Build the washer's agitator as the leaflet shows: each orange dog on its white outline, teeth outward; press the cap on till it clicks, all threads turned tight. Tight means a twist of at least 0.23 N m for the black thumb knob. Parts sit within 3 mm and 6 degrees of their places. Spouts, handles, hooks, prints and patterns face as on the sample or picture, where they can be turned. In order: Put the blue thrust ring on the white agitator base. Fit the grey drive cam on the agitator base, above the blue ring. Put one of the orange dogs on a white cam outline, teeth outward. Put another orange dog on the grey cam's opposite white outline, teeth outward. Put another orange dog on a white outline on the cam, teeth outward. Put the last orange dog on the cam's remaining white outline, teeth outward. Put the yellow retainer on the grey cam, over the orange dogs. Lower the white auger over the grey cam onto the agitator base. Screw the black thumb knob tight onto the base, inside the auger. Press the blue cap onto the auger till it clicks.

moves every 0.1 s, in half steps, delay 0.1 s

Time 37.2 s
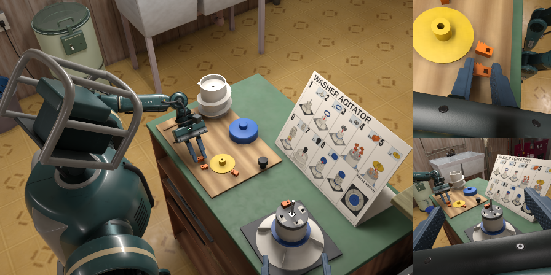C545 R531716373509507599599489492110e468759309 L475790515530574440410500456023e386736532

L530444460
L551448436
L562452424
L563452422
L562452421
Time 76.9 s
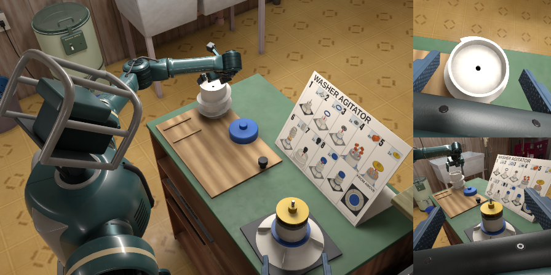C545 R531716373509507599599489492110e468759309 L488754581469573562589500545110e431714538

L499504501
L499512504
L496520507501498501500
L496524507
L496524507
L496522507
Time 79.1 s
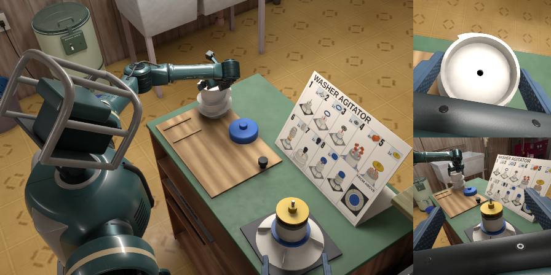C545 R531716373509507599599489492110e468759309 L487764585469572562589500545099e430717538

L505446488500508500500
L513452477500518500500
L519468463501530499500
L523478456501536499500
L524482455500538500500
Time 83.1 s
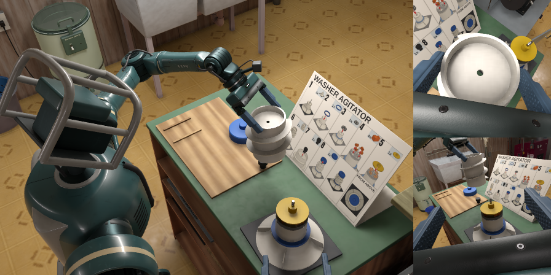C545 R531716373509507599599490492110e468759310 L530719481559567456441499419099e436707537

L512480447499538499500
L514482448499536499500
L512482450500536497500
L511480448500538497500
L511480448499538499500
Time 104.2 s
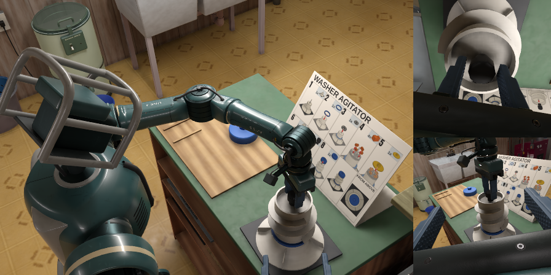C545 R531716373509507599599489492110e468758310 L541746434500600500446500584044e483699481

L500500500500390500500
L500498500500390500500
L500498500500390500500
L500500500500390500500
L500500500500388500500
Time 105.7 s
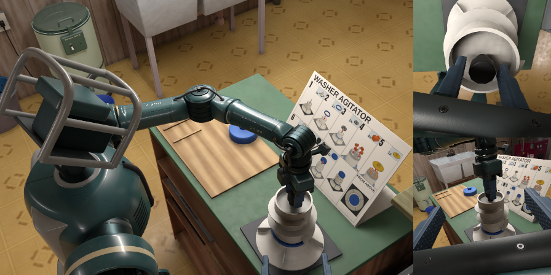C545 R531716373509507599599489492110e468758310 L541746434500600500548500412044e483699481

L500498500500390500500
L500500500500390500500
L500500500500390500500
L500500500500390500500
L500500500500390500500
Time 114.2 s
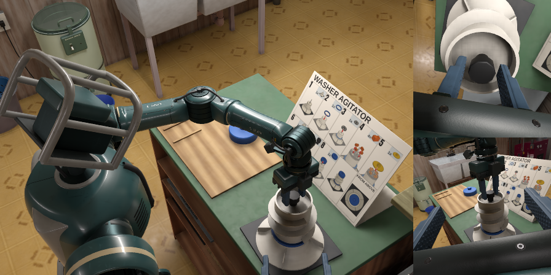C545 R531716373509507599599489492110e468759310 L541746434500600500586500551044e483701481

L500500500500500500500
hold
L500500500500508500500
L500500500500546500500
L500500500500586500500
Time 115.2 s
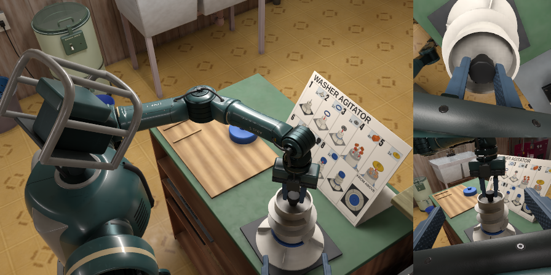C545 R531716373509507599599489492110e468759310 L541746434500600500588500452032e483700481

L500500500500610500500
L500500500500610500500
L500500500500610500500
L500500500500610500500
L500500500500612500500
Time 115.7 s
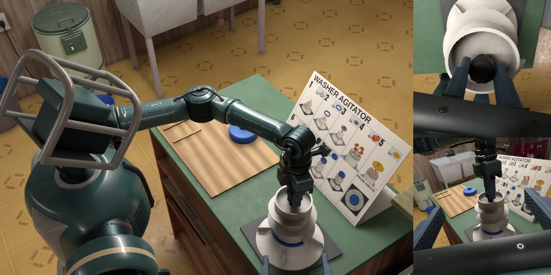C545 R531716373509507599599489492110e468759310 L541746434500600500505500400032e483700481

L500500500500612500500
L500500500500610500500
L500500500500610500500
L500500500500610500500
L500500500500610500500
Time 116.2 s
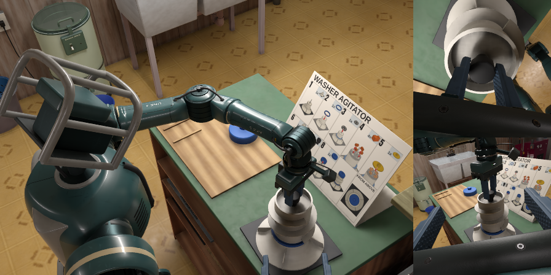C545 R531716373509507599599489492110e468759310 L541746434500600500417500444032e483699481

L500500500500610500500
L500500500500610500500
L500500500500610500500
L500500500500610500500
L500500500500612500500
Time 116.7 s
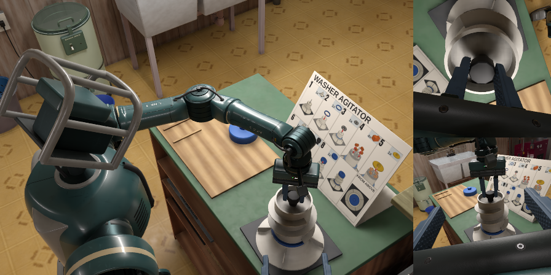C545 R531716373509507599599489492110e468759310 L541747434500600500409500541032e483699481

L500500500500610500500
L500500500500610500500
L500500500500610500500
L500500500500610500500
L500500500500610500500
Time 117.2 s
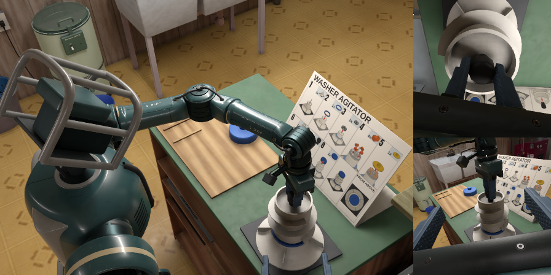C545 R531716373509507599599489492110e468759310 L541747434500600500488500599032e483699481

L500500500500604500500
L500500500500566500500
L500500500500524500500
hold
hold
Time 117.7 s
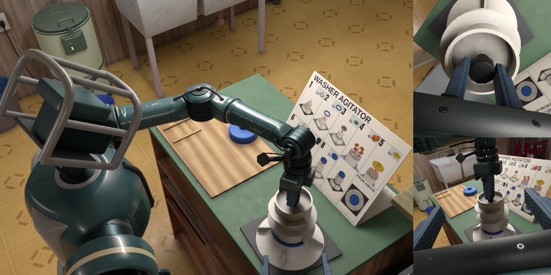C545 R531716373509507599599489492110e468759310 L541747434500600500546500589032e483699481

L500500500500500500511
hold
hold
hold
L500500500500476500500
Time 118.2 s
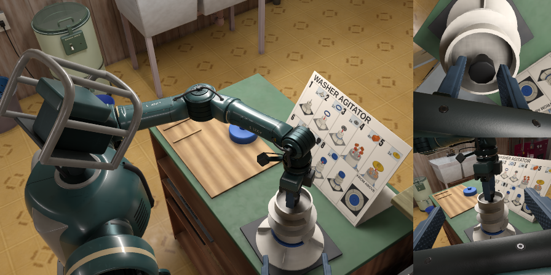C545 R531716373509507599599489492110e468759310 L541747434500600500546500589043e483699481

L500500500500432500500
L500500500500400500500
L500498500500390500500
L500498500500390500500
L500500500500390500500
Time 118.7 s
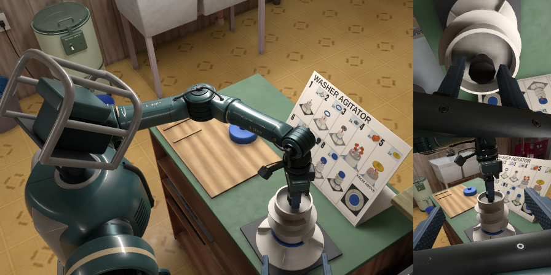C545 R531716373509507599599489492110e468759310 L541746434500600500474500597043e483698481

L500500500500390500500
L500500500500390500500
L500500500500390500500
L500500500500390500500
L500500500500390500500e500508500
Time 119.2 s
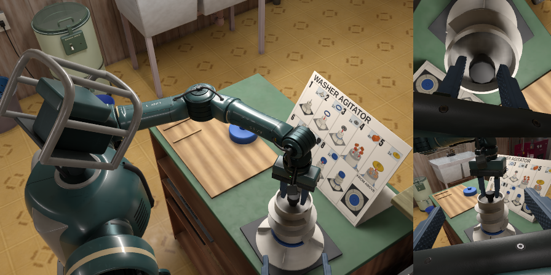C545 R531716373509507599599489492110e468759310 L541746434500600500404500529043e483698481

L500500500500390500500
L500502500500390500500
L500500500501390499500
L500500500501388499500
L500500500500390500500
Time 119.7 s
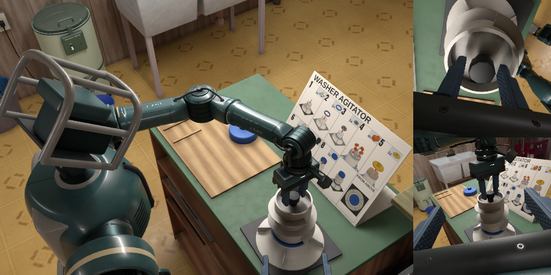C545 R531716373509507599599489492110e468759310 L541746434500600500425500433043e483699481

L500500500499390499500
L500500500500390500500
L500500500500390500500
L500500500500390500500
L500500500500390500500
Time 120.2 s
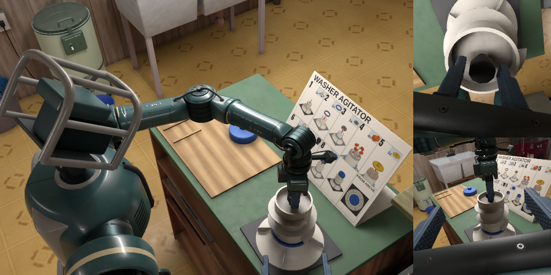C545 R531716373509507599599489492110e468759310 L541746434500600500518500402043e483699481

L500500500500390500500
L500500500500390500500
L500500500500390500500
L500500500500388500500
L500500500500388500500
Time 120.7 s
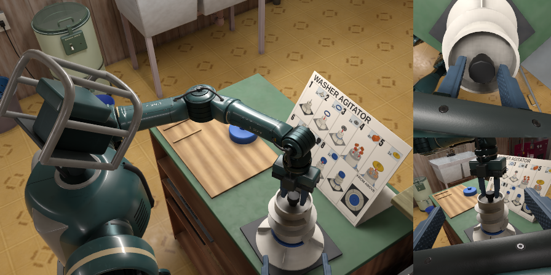C545 R531716373509507599599489492110e468759310 L541746434500600500593500464043e483699481

L500500500500390500500
L500500500500390500500
L500500500500414500500
L500500500500458500500
hold
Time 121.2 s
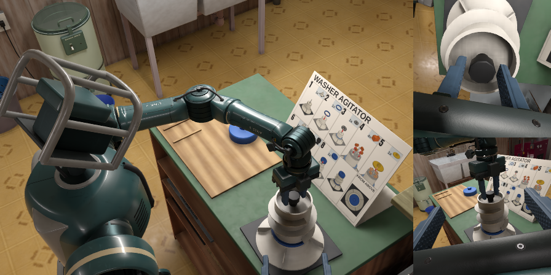C545 R531716373509507599599489492110e468759310 L541746434500600500587500550043e483699481

hold
L500500500500500500485
hold
hold
hold
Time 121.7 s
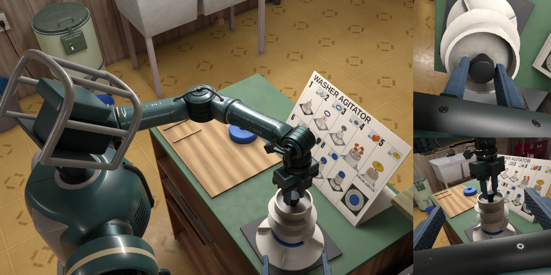C545 R531716373509507599599489492110e468759310 L541746434500600500586500552033e483699481

L500500500500508500500
L500500500500546500500
L500500500500586500500
L500500500500606500500
L500500500500610500500
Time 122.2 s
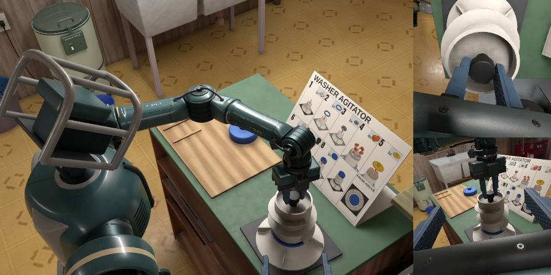C545 R531716373509507599599489492110e468759310 L541746434500600500599500511033e483699481

L500500500500610500500
L500500500500610500500
L500500500500612500500
L500500500500612500500
L500500500500610500500
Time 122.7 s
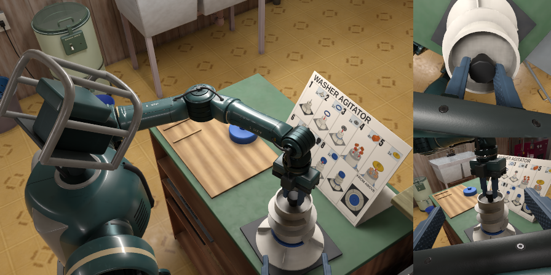C545 R531716373509507599599489492110e468759310 L541746434500600500561499421033e483699481

L500500500500610500500
L500500500500610500500
L500500500500610500500
L500500500500610500500
L500500500500610500500
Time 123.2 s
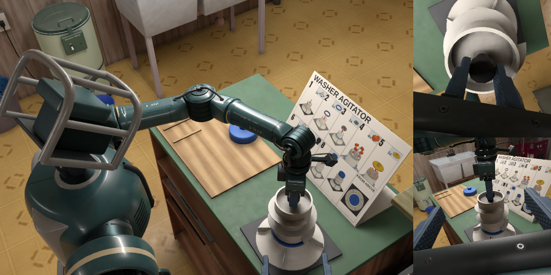C545 R531716373509507599599489492110e468759310 L541747434500600499465499406033e483699481

L500500500500610500500
L500500500500610500500
L500500500500612500500
L500500500500612500500
L500500500500610500500
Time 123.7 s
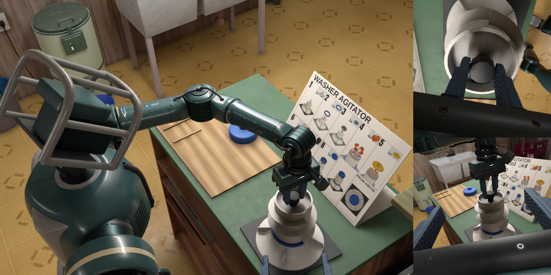C545 R531716373509507599599489492110e468759310 L541747434500600500402500482033e483699481

L500500500500610500500
L500500500500610500500
L500500500500610500500
L500500500500610500500
L500500500500610500500
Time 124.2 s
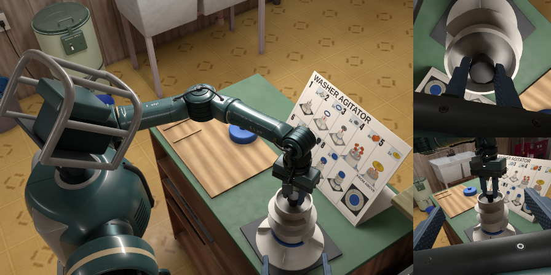C545 R531716373509507599599489492110e468759310 L541747434500600500433500574033e483699481

L500500500500610500500
L500500500500612500500
L500500500500612500500
L500500500500602500500
L500500500500564500500
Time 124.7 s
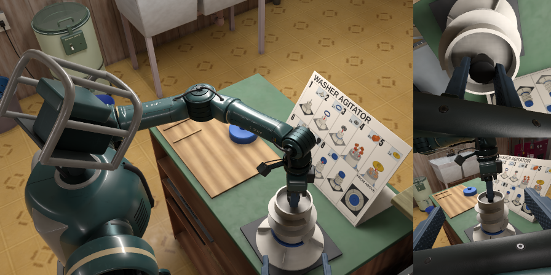C545 R531716373509507599599489492110e468759310 L541747434500600500519500598033e483699481

L500500500500524500500
hold
hold
L500500500500500500511
hold
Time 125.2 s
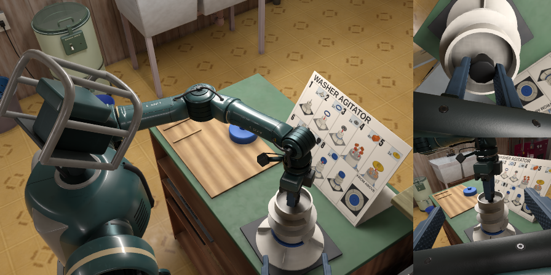C545 R531716373509507599599489492110e468759310 L541747434500600500546500589035e483699481

hold
hold
L500500500500492500500
L500500500500454500500
L500500500500412500500
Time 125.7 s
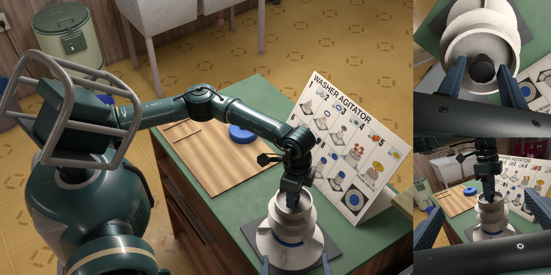C545 R531716373509507599599489492110e468759310 L541747434500600500533500594044e483699481

L500500500500392500500
L500500500500390500500
L500500500500390500500
L500500500500388500500
L500500500500388500500e500508500
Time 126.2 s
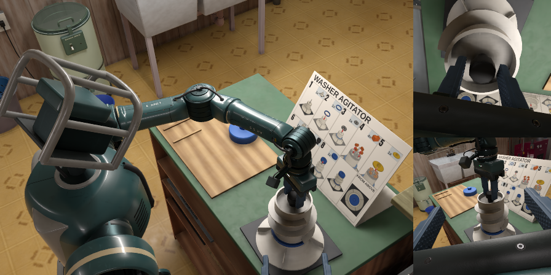C545 R531716373509507599599489492110e468759310 L541747434500600500437500578044e483698481

L500500500500388500500
L500500500500388500500
L500500500500388500500
L500500500500388500500
L500500500500388500500
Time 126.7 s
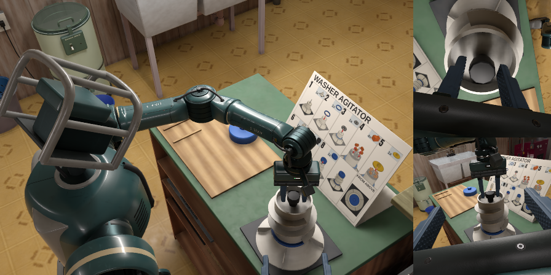C545 R531716373509507599599489492110e468759310 L541747434500600500401499486044e483699481

L499500501501388499500
L499500501501388499500
L500500500500390500500
L500500500500390500500
L499502499500388500500
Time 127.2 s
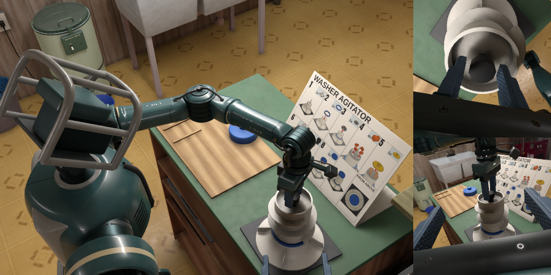C545 R531716373509507599599489492110e468759310 L541747434500600500461500408044e483699481

L500502500500388500500
L500500500500388500500
L500500500500396500500
L500500500500434500500
L500500500
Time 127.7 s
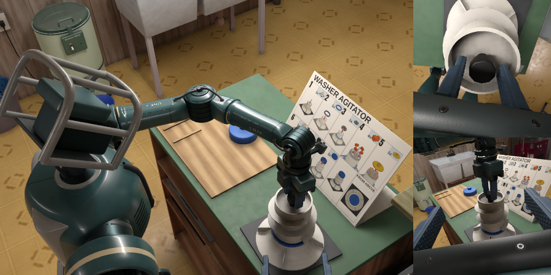C545 R531716373509507599599489492110e468759310 L541747434500600500548500412044e483700481

L500500500500496500500
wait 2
L500500500500502500481
hold
L500500500500500500500
hold
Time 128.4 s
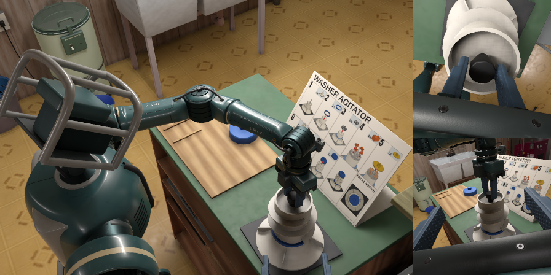C545 R531716373509507599599489492110e468759310 L541747434500600500549500413033e483700481

L500500500500506500500
L500500500500542500500
L500500500500582500500
L500500500500602500500
L500500500500604500500
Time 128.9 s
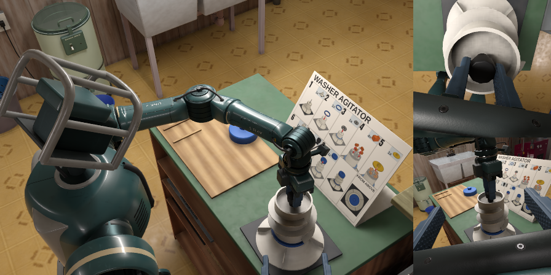C545 R531716373509507599599489492110e468759310 L541747434500600500512500401032e483699481

L500500500500604500500
L500500500500606500500
L500500500500606500500
L500500500500604500500
L499500499500604500500
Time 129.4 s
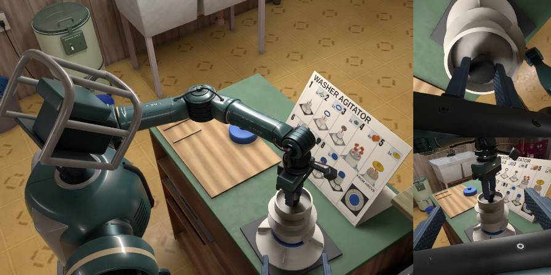C545 R531716373509507599599489492110e468759310 L541747434500600500425500434032e483699481

L499500499500606500500
L499500499500606500500
L499500499500604500500
L499500499500604500500
L499500499500606500500
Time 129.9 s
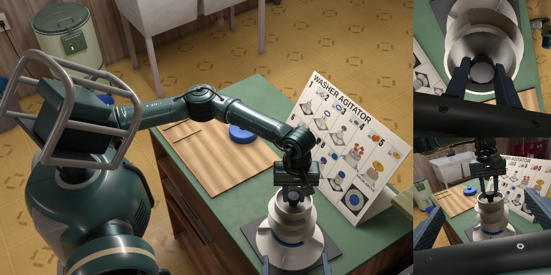C545 R531716373509507599599490492110e468759310 L541747434500600500403500524032e483699481

L499500499500608500500
L499500499500602500500
L499500499500566500500
L500500500500530500500
L500500500
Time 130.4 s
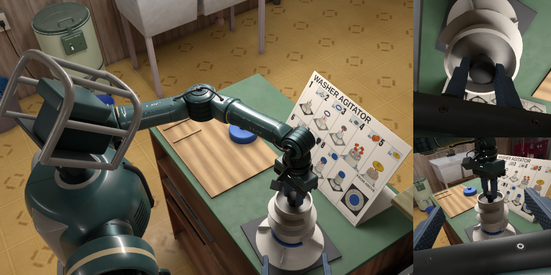C545 R531716373509507599599489492110e468759310 L541747434500600500444500583032e483699481

hold
L500500500500506500514
hold
hold
hold
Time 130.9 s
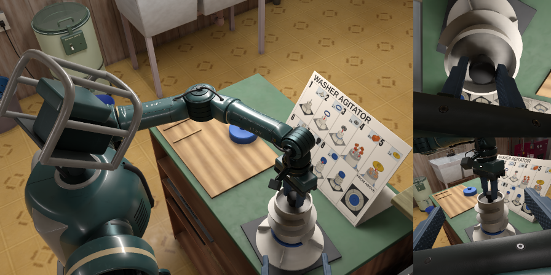C545 R531716373509507599599489492110e468759310 L541747434500600500447500585046e483699481

L500498500
L500490500
L500478503
L498464509499496501500
L494456516497490503500
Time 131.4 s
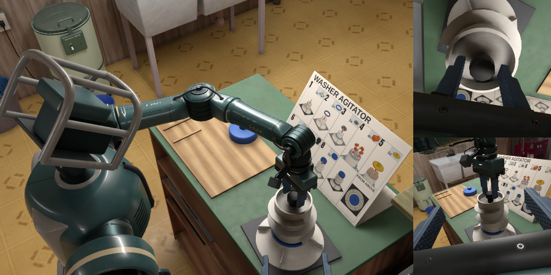C545 R531716373509507599599489492110e468759310 L541744434500600500447500585046e483697482

L488474535493480505500
L482500551490470505500
L481512561488466505500
L481514561486466507500
L480512559488466508500
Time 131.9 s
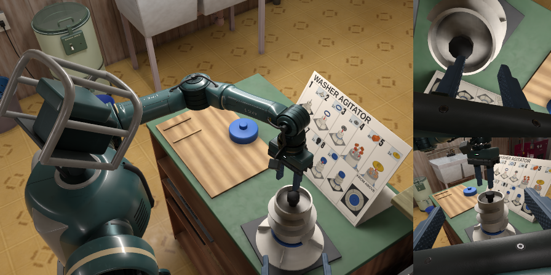C545 R531716373509507599599489492110e468759310 L537741446497600491429504570046e478698496

L481512558489466506500
L481512558488466505500
L482512559488466505500
L481514561489466506500
L482514559489466506500
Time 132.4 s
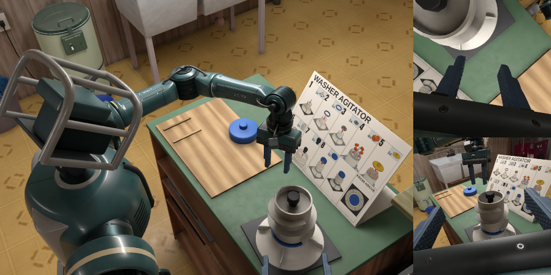C545 R531716373509507599599489492110e468759310 L532744462497598479410507543046e469703512

L482514559488466505500
L484514561488464505500
L483514562487464502500
L483516562487466502500
L484518561487466502500
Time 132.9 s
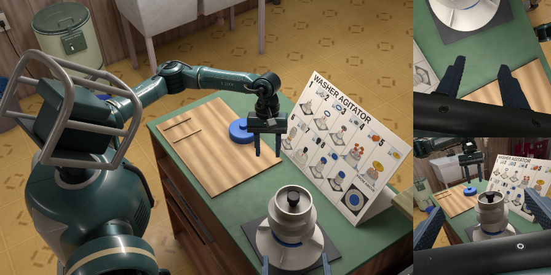C545 R531716373509507599599489492110e468759310 L527748478503594467401506511046e456708525

L484518561489466501500
L484518561487466499500
L485520562487466499500
L485522562489466498500
L485522562489466498500
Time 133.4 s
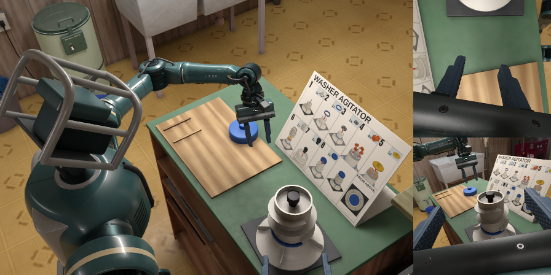C545 R531716373509507599599489492110e468759310 L523753495514590459403506478046e440712534

L484522563488466495500
L487522563487466494500
L487524563490466494500
L487526563490466494500
L487526563488466492500
